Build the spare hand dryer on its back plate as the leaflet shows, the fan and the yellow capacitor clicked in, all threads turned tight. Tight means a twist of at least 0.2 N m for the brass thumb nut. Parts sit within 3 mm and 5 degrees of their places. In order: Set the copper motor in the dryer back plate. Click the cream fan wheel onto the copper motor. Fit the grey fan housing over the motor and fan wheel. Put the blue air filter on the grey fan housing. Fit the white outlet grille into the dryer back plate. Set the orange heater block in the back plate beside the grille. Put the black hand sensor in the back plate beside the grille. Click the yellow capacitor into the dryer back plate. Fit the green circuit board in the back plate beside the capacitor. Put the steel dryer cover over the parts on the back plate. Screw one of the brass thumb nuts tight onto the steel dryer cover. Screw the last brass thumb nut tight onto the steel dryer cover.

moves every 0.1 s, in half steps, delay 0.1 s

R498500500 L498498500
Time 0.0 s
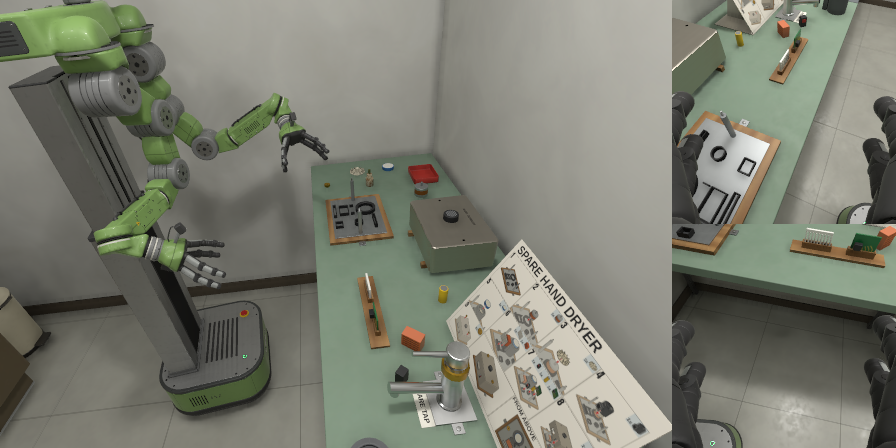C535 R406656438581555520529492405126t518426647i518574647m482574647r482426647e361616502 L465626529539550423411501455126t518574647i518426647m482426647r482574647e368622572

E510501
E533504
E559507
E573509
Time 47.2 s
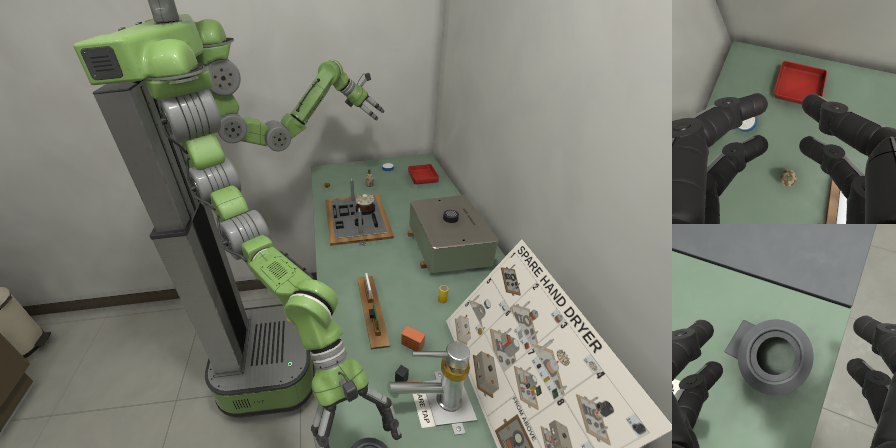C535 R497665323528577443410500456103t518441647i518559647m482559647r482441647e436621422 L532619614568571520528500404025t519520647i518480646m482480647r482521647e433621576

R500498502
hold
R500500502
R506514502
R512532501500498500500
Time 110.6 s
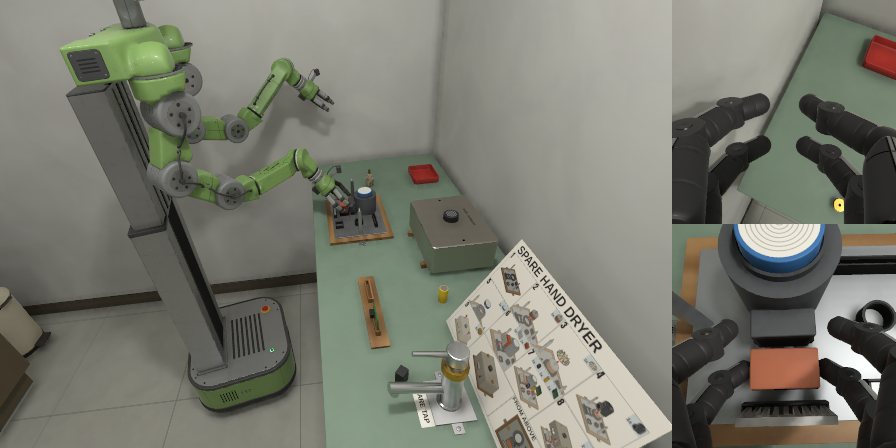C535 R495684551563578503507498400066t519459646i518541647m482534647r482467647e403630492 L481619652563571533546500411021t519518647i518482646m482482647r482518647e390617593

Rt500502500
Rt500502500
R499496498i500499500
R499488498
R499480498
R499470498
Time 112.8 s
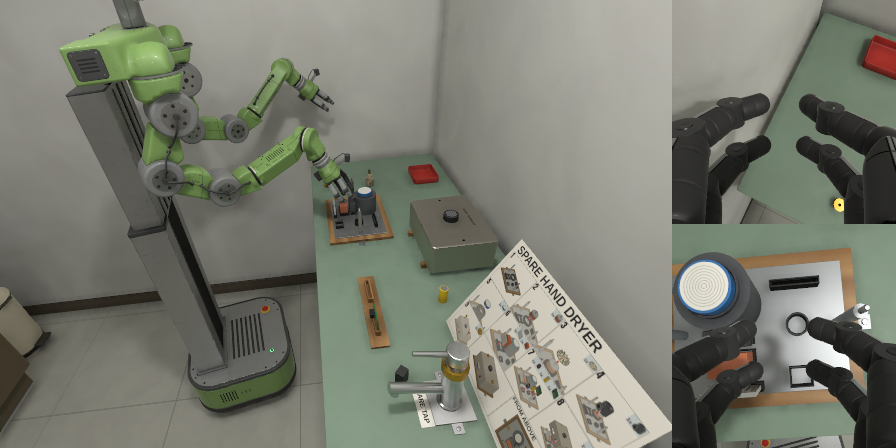C535 R498661526541591505501505400019t519481644i518516643m482516643r482484643e407620487 L481619652563571533546500411021t519518647i518482646m482482647r482518647e390617593

R517454382503512532500t500492502
R513454381500516521500
R511458380497518510500t500499500
R511462380497518503500e513486475
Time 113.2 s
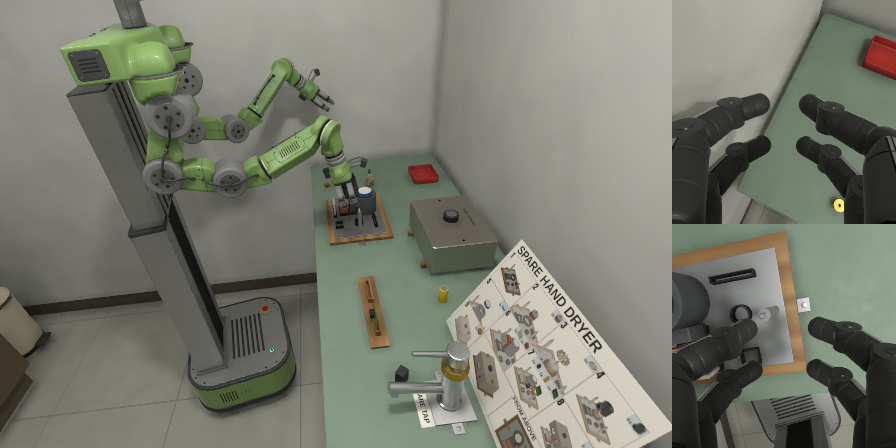C535 R501653505524597506492508401037t519473646i518526647m482526647r482474647e414614484 L482619652563571533546500411021t519518647i518482646m482482647r482518647e390617593

R511468380496518499500e513492475
R513474379496520499500e516492473
R515480380496520499500e520492472
R514486377496520499500e521494471
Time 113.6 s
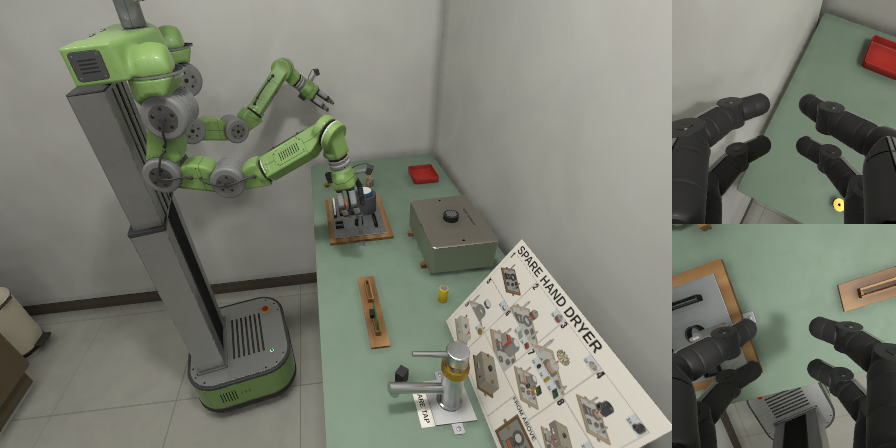C535 R504646477523597501477506403038t519473647i518527647m482527647r482473647e417610477 L481619652563571533546500411021t519518647i518482646m482482647r482518647e390617593

R514492377494520498500e521496469
R512498377495520496500e524500465 Le502498501
R511504379495518496500e525504463 Le500496500
R513508379495518496500
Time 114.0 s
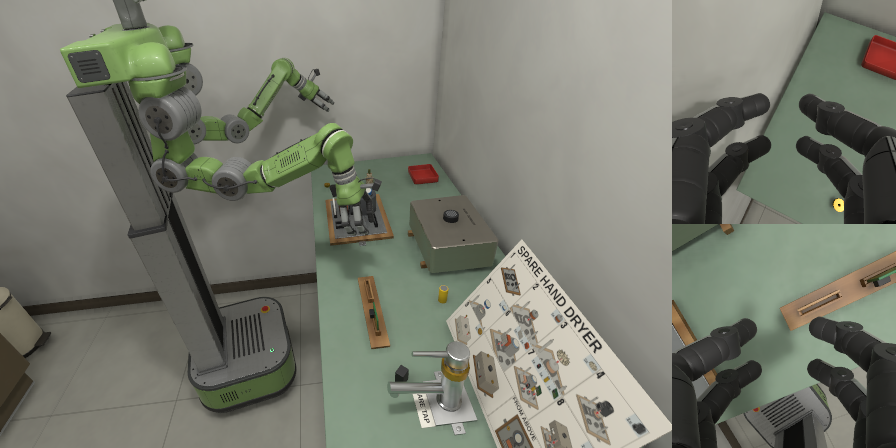C535 R507645454524597496465505407038t519473647i518527647m482527647r482473647e421610472 L482619652563571533546500411021t519518647i518482646m482482647r482518647e390617593

R513514379495520496500
R513522379495520495500
R513528381495518495500
R512532383493516490500
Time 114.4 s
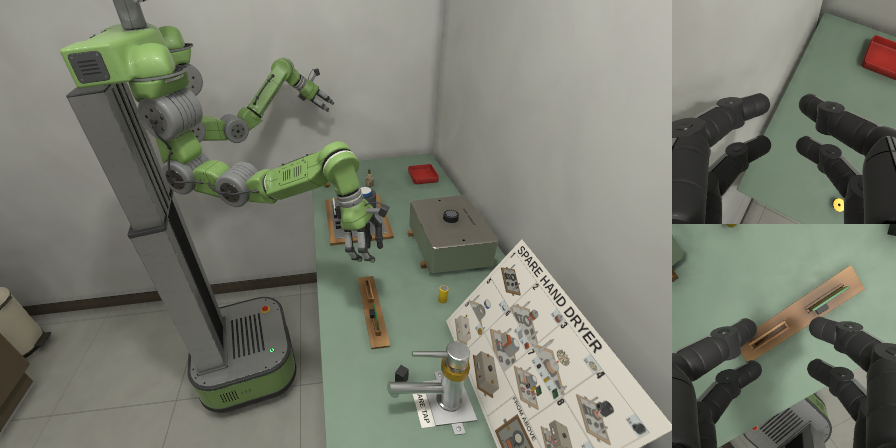C535 R511649425525596490451503413038t519473647i518527647m482527647r482473647e428610460 L482619652563571533546500411021t519518647i518482646m482482647r482518647e390616593

R512536385483516481500
R511538389473516470500
R509536394464516459500
R507536400460514451500
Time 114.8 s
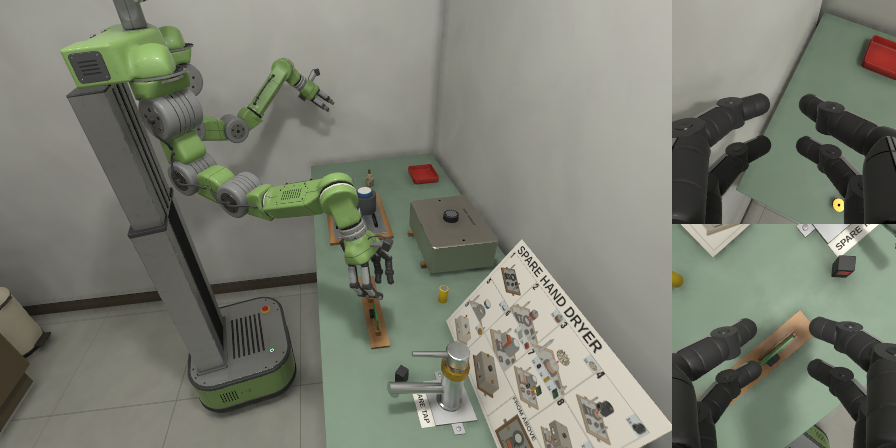C535 R514656400537589475442502419038t519473647i518527647m482527647r482473647e425618456 L482619652563571533546500411021t519518647i518482646m482482647r482518647e390616593

R507536402460512451500
R508536407462510456500
R507540423469508469500
R506546443481504480500
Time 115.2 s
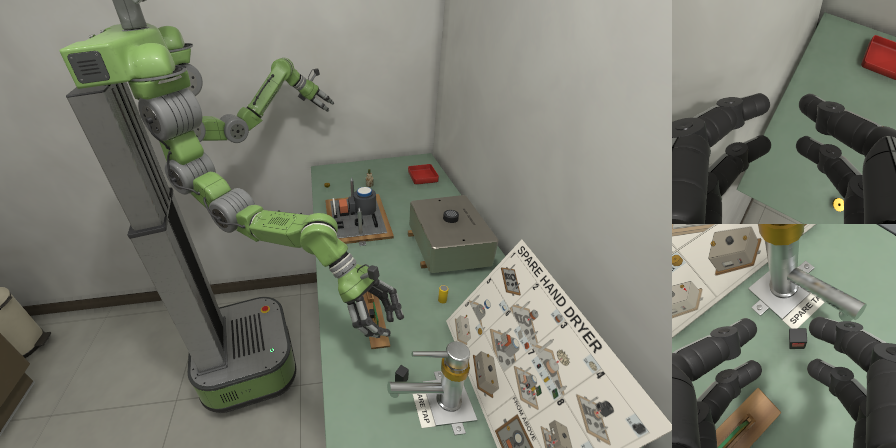C535 R516663379558565451435501424038t519473647i518527647m482527647r482473647e418628456 L481619652563571533546500411021t519518647i518482646m482482647r482518647e390616593

R504546470491502489500
R500538492495502495500
R499522504
R499504504499500498500
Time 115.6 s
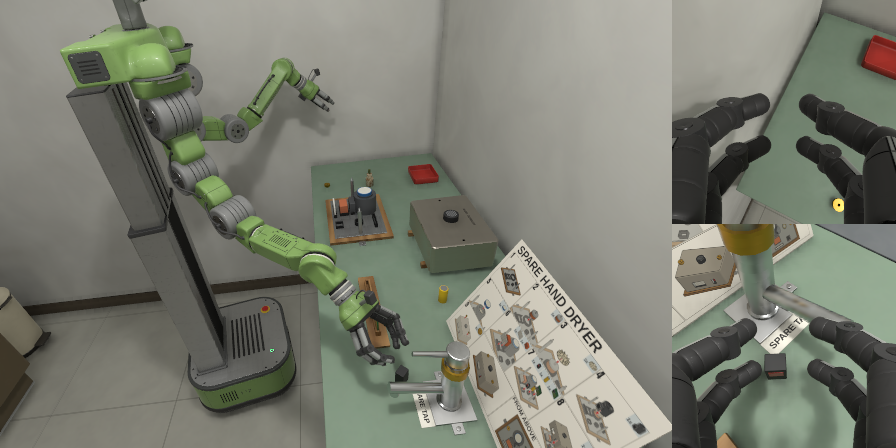C535 R517671373561558446434500425038t519473647i518527647m482527647r482473647e419630455 L482619652563571533546500411021t519518647i518482646m482482647r482518647e390616593

hold
hold
hold
hold
R497498503
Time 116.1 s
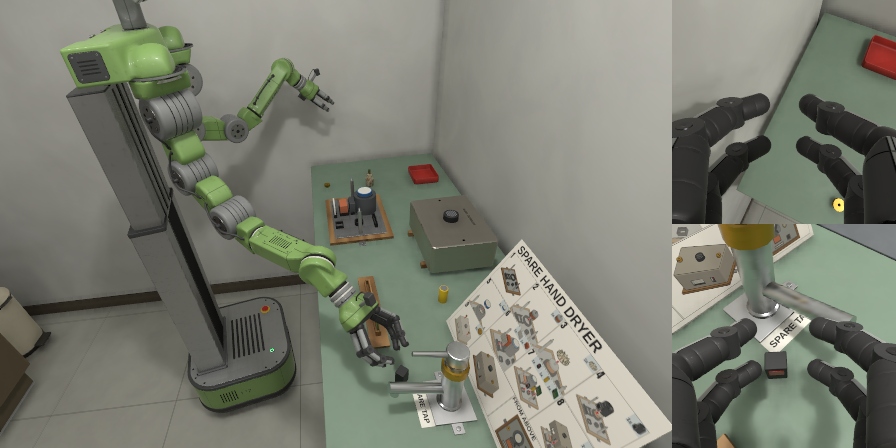C535 R517672373562557446434501425038t519473647i518527647m482527647r482473647e419630455 L482619652563571533546500411021t519518647i518482646m482482647r482518647e390616593

hold
hold
hold
hold
R506512502505498505500
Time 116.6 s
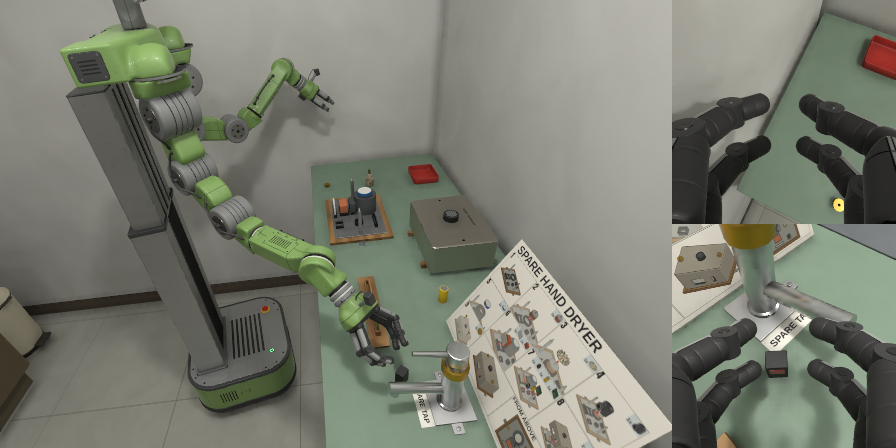C535 R517672373562557446434500425038t519473647i518527647m482527647r482473647e418630455 L482619652563571533546500411021t519518647i518482646m482482647r482518647e390616593

R514524502511496513500
R517530499514496518500
R516528496514496516500
R514528494513496514500
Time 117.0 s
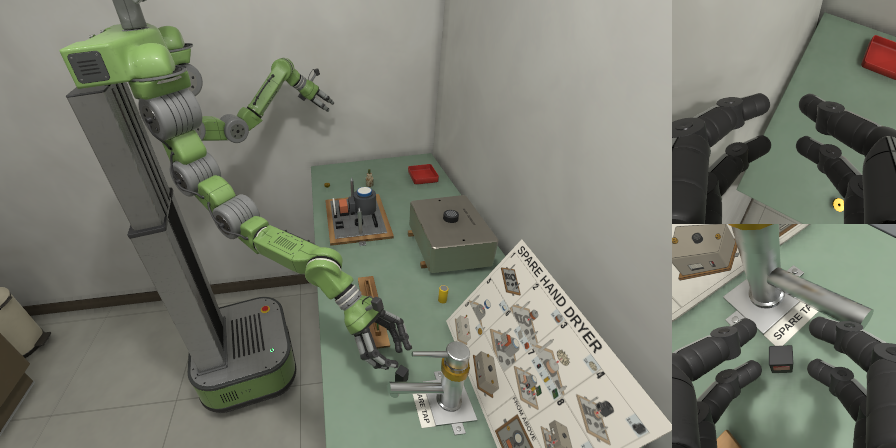C535 R519677373558565451435500424038t519473647i518527647m482527647r482473647e423627452 L482619652563571533546500411021t519518647i518482646m482482647r482518647e390616593

R513526491509496511500
R511524491506498508500
R508522492
R506520493
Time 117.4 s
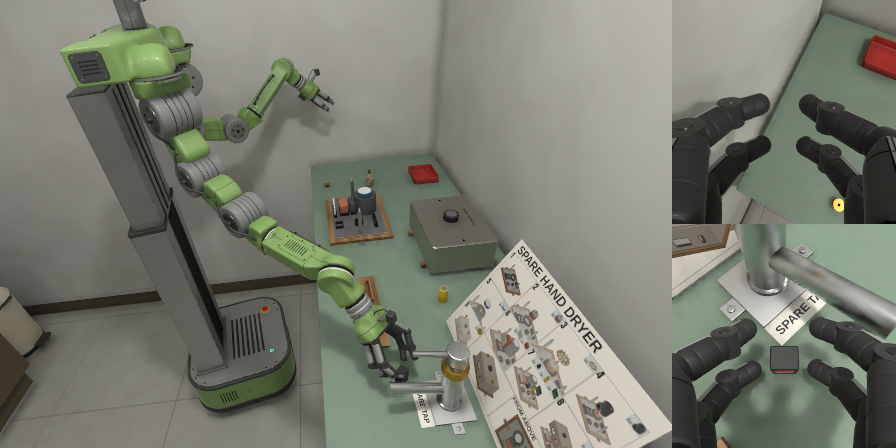C535 R523684371553573457437500422038t519473647i518527647m482527647r482473647e431622445 L482619652563571533546500411021t519518647i518482646m482482647r482518647e390616593

R505516495
R505510497
R502508499
R501502498
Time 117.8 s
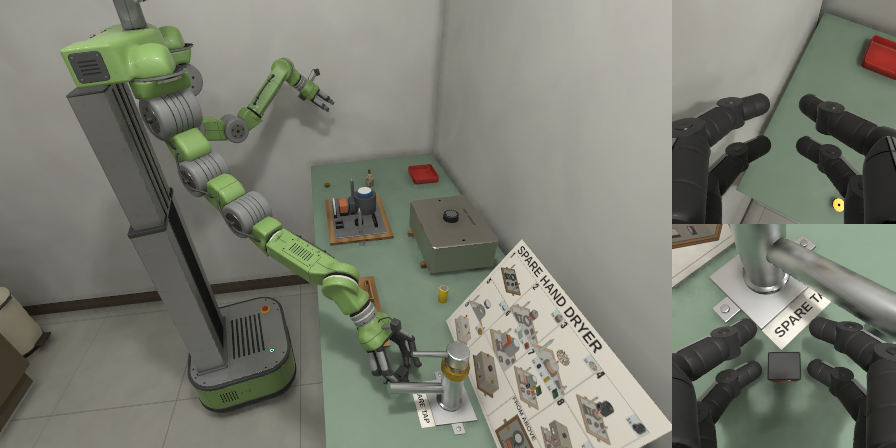C535 R525688370553573457437500422038t519473647i518527647m482527647r482473647e434621444 L482619652563571533546500411021t519518647i518482646m482482647r482518647e390616593

hold
R498498501
hold
Rm500491500r500509500
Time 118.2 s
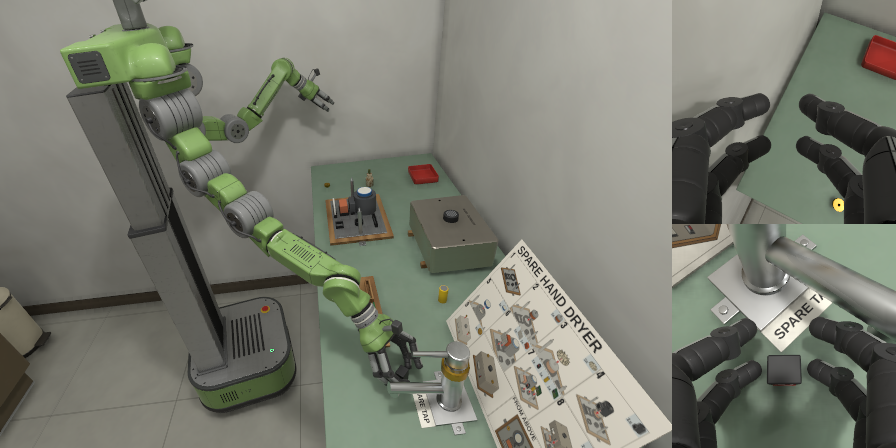C535 R525688370553573457437500422038t519473647i518527647m482527647r482473647e434621443 L482619652563571533546500411021t519518647i518482646m482482647r482518647e390616593

Rm500490500r500510500
hold
Rm500495500r500505500
Rm500493499r500507499
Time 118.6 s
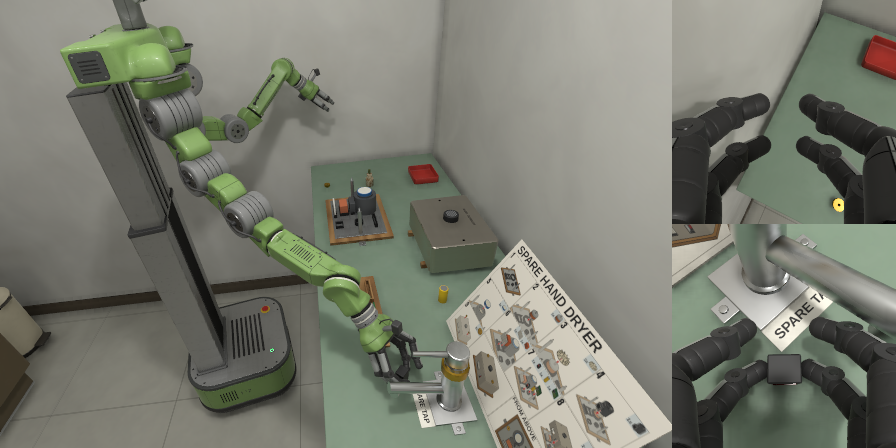C535 R525688370553573457437500422038t519473647i518527647m482519648r482481648e434621443 L482619652563571533546500411021t519518647i518482646m482482647r482518647e390616593

Rm500490498r500510498
Rm500488496r500512496
Rm500486495r500515495
Rm500484493r500516493
Rm500483493r500518493
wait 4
R498496501
hold
hold
R492476506
R487452511
R481430515500498500500
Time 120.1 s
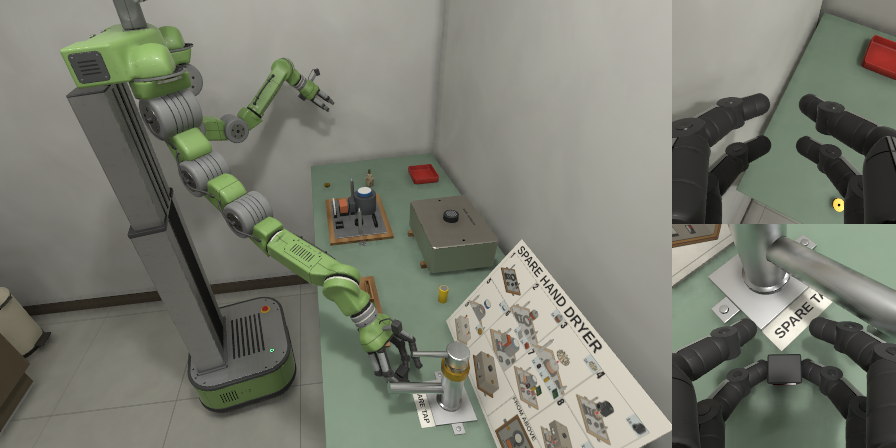C535 R524687370553573457437500422038t519473647i518527647m482518647r482482647e433621444 L482619652563571533546500411021t519518647i518482646m482482647r482518647e390616593

R479418523503496505500
R480406540511494513500
R484400558517492521500
R492408579522490531500e525452507
